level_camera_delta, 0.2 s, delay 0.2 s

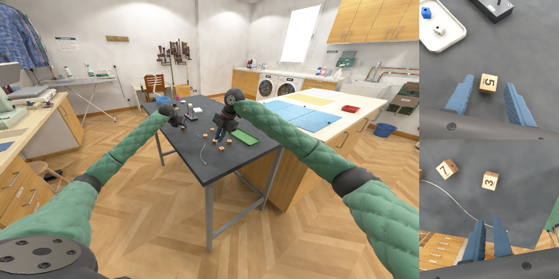R 45 363 596, -29 96 2, 72 23 -65, 12. L -189 427 873, 23 74 64, 94 0 -34, 46. Camera 1347, 0 53 85, 100 0 0

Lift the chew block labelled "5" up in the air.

R500500500 L503519507500500500500
